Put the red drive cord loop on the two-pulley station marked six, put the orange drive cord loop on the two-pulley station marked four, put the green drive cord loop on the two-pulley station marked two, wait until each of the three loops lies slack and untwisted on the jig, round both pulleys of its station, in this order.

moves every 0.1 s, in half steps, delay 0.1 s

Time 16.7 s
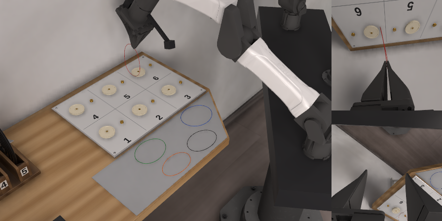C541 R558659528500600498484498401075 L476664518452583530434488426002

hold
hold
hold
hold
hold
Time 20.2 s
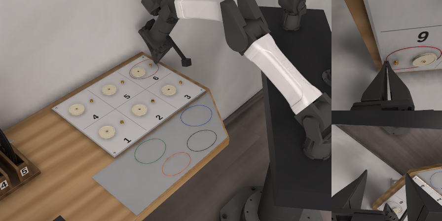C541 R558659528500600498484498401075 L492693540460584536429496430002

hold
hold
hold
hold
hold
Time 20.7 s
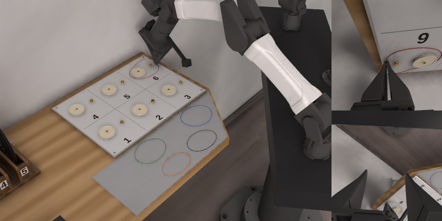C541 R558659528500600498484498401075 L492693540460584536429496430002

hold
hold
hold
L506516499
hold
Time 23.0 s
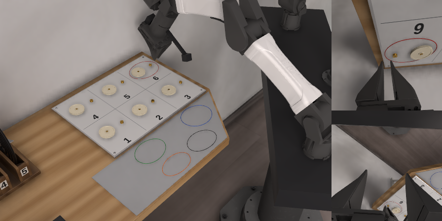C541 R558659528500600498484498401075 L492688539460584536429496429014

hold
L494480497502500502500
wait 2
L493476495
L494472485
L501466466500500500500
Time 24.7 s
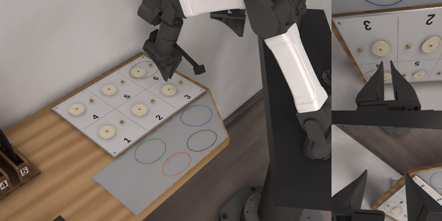C541 R558659528500600498484498401075 L501681497474594522430497429014

L529498389488500486500
L531498389490498487500
L531500391490498487500
L529500391490500487500
L526500395487500488500
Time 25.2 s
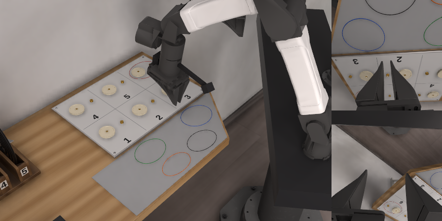C541 R558659528500600498484498401075 L507682470485598512430498428014

L524506398489500490500
L519516402489498490500
L518532412491498491500
L519548422491500489500
L520550440493500489500
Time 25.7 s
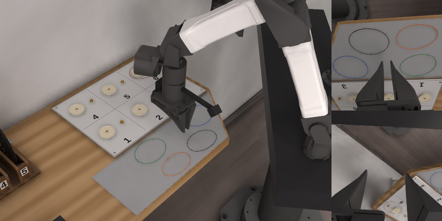C541 R558659528500600498484498401075 L512685448494600503431498428014

L516540460
L511526477
L508516487
hold
hold
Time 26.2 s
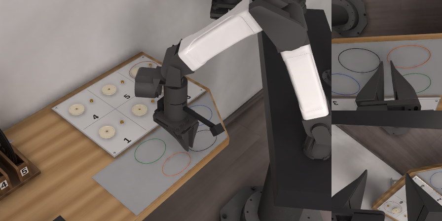C541 R558659528500600498484498401075 L514693437498600500431499428014

L505510495
L505518495499500496500
L505526495
L504530497
L504530497
L504528497
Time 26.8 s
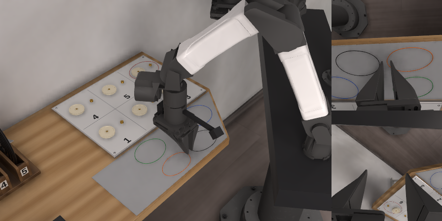C541 R558659528500600498484498401075 L514695437499600500431499428014

L504526497
hold
L504518497498500498492
hold
L506518497
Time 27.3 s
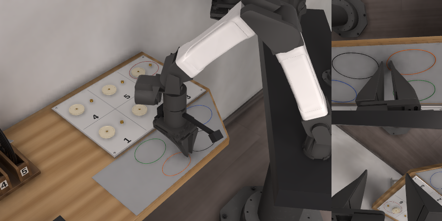C541 R558659528500600498484498401075 L514698438498600500431499428012

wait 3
L502494500502498498500
L494468501504498503500
L488442502503500506500
L477420503504500513500
L461404503509498521500
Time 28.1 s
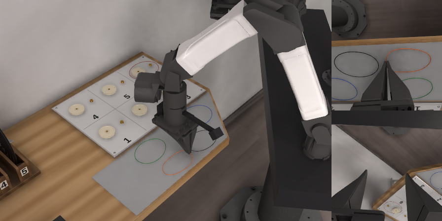C541 R558659528500600498484498401075 L514694437498600499431498428002

L447398501510498530500
L441398504512496534500
L436408510512496532500
L424438522510496530500
L409466534510496528500
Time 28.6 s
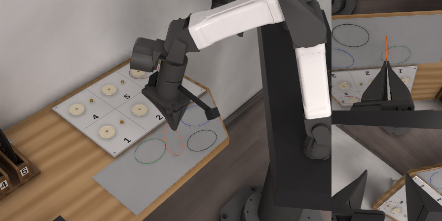C541 R558659528500600498484498401075 L503673438477597507434489426002

L399484543511496526500
L394494550509496523500
L396498557509496523500
L396500557509498523500
L394502556509498525500
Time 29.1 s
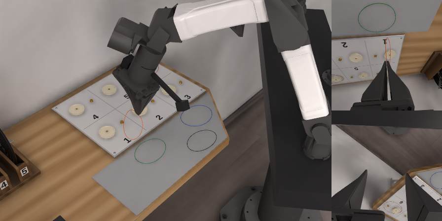C541 R558659528500600498484498401075 L479668448456589512440481422002

L394504556507496525500
L394504556507496525500
L394502556509496523500
L396500555509498523500
L396500555509498523500
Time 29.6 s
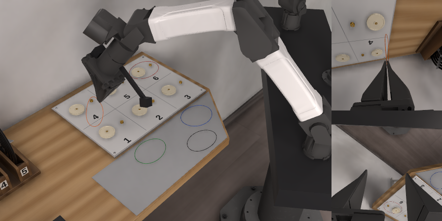C541 R558659528500600498484498401075 L456667460439578516446475420002

L406504552507496521500
L419510546506496517500
L445514533503498510500
L469520522501498504500
L488524513
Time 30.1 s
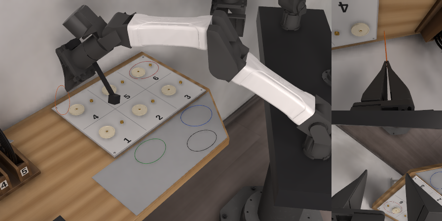C541 R558659528500600498484498401075 L432665472424562520453470417002

L499522506
hold
hold
hold
hold
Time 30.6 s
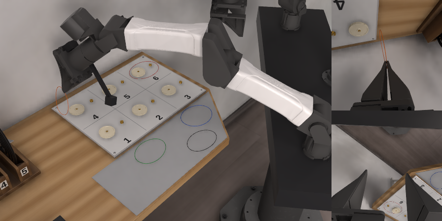C541 R558659528500600498484498401075 L431668472425563519454470417002

hold
hold
hold
hold
hold
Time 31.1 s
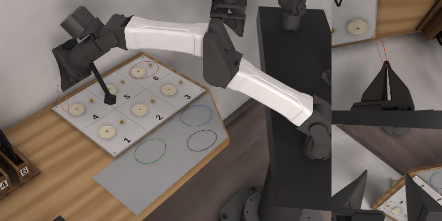C541 R558659528500600498484498401075 L430667473424562520454470417002

hold
hold
hold
hold
hold
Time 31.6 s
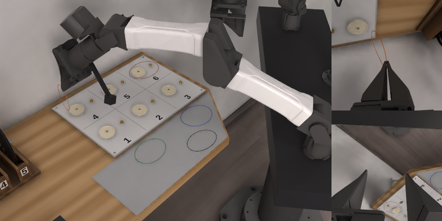C541 R558659528500600498484498401075 L430667473424562520454470417002

hold
hold
hold
hold
hold
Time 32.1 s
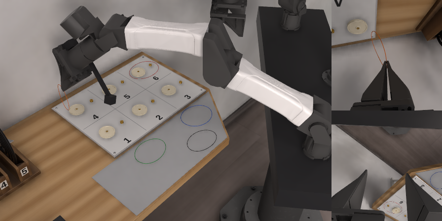C541 R558659528500600498484498401075 L430667473424562520454470417002

hold
hold
hold
hold
hold
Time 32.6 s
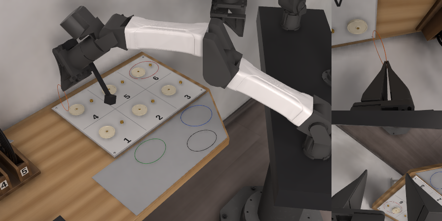C541 R558659528500600498484498401075 L430667473424562520454470417002

L502522502498500498500
L502538500497500496500
L504556499495500495500
L506560503493502495500
L513548512492502497500
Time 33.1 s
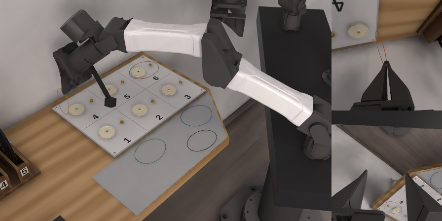C541 R558659528500600498484498401075 L430670472425563519454470417002

L517522524490502501500
L525514536488504500500
L531510540486504500500
L535520541484504498500
L533528539482504496500
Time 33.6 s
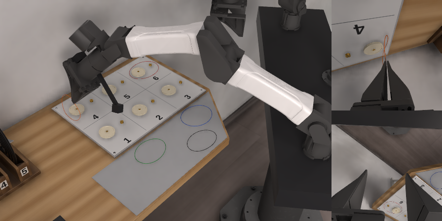C541 R558659528500600498484498401075 L435681477428567515451465420002

L523518539482504500500
L515514538482504502500
L515524536482504498500
L524538531485504494500
L529540528487502492500
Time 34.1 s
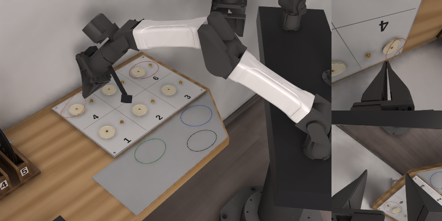C541 R558659528500600498484498401075 L441685487429570507449455427002

L529534524
L528526520493500493500
L524522513
L519520507495500495500
L514516502
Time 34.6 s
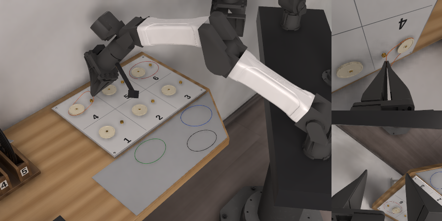C541 R558659528500600498484498401075 L446688493430572504447452430002

hold
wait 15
L502502502
L503512504498500500500
L505522507
L505526507
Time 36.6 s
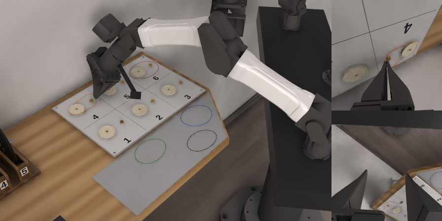C541 R558659528500600498484498401075 L448691493432573503446452431002

L505528505
hold
L508526501
hold
hold
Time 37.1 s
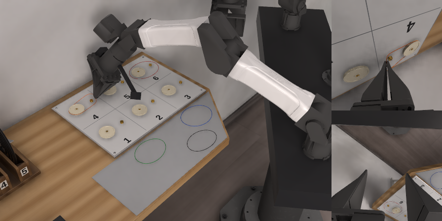C541 R558659528500600498484498401075 L447691494431572503446451431002

hold
L506524501
L506526501499500496507
hold
L506522503498500498500
hold
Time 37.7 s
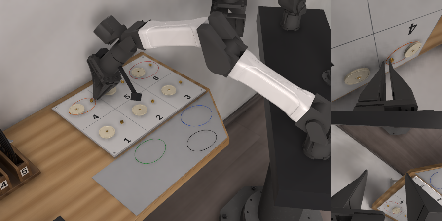C541 R558659528500600498484498401075 L448693493431573503446452431008

L504520501
L502506500
L498488502500500500506
L496478503
L498480502
L500472498
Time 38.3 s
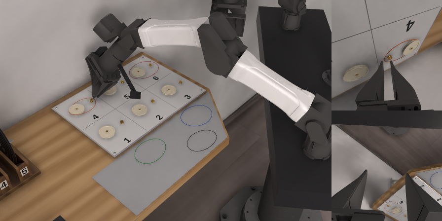C541 R558659528500600498484498401075 L447690493431572503446451431014

L505476493498500500500
L507482491
hold
L499478496
hold
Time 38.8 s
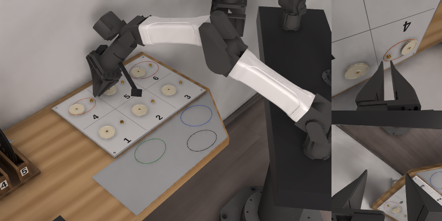C541 R558659528500600498484498401075 L448689492432574502446451432014

L499474496502500502500
L505470493502500500500
L514466486503500496500
L528460471503498490500
L542454459502496484500
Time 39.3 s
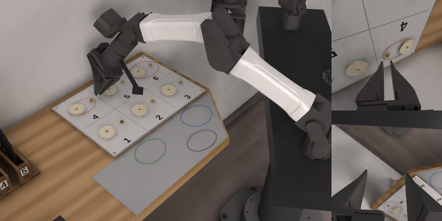C541 R558659528500600498484498401075 L449687491433574502445452432014

L558456445503494478500
L571462437503494474500
L580476432502494468500
L582488432503494466500
L582496432503492464500
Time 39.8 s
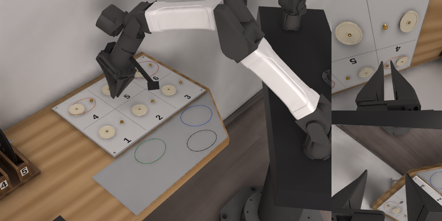C541 R558659528500600498484498401075 L463680478449586501439465429014

L584498429503492464500
L584498431503494466500
L586500433503494466500
L581506436502496468500
L575512439504496470500
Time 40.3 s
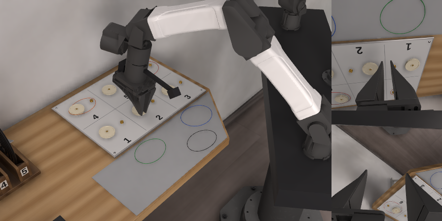C541 R558659528500600498484498401075 L485682460481598500435487425014

L559524451503496478500
L541532463504496486500
L528532475503498492500
L516524484501500494500
L507510493
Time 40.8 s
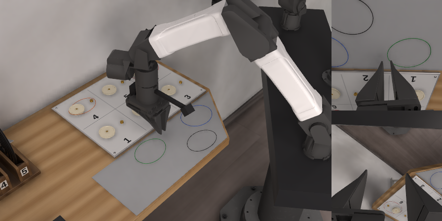C541 R558659528500600497484498401075 L497691451497600501436498423014

hold
hold
hold
L504520497500500498500
L506536497501500496500
L506542497
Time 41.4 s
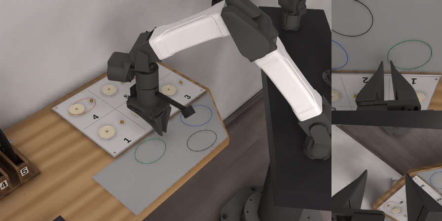C541 R558659528500600497484498401075 L497692451497600501436498423014

L504540499
L504536497
L506532497
L506524497
L506520497501500496492
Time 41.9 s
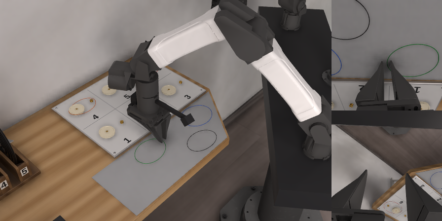C541 R558659528500600497484498401075 L497698451497600501436499424014

hold
hold
hold
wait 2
L504494503503500496500
L496468503504500501500
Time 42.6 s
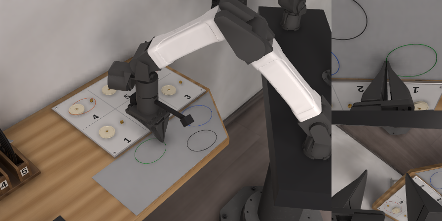C541 R558659528500600497484498401075 L497698450496600500436498424002

L492444503504500503500
L486424500503500506500
L478404499503502510500
L472388496504502513500
L468384496504502513500
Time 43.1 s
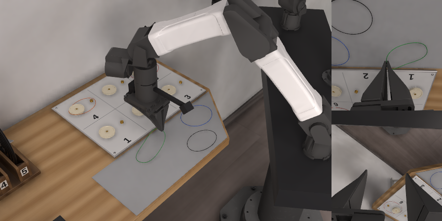C541 R558659528500600497484498401075 L496685450496600501435498424002

L470392500502504512500
L467420518501504510500
L462456539501504510500
L453488562500506512500
L447506580500508512500
